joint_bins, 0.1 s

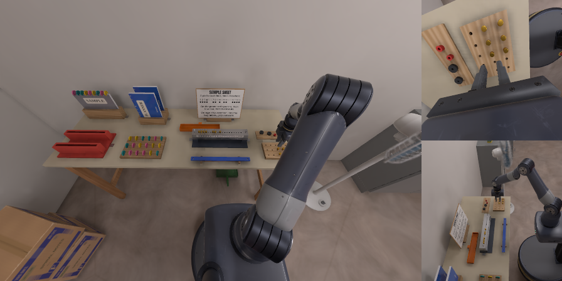R joints 28 46 80 0 54 -118, 497 -236 88, 0 0 -100, -100 1 0, 24. Torso joints 505. Base. Head 0 52. Camera 16 152 723, 62 0 -79, 0 -100 0

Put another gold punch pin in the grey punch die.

130 131 128 128 125 126 56 128 128 128 128 128 128
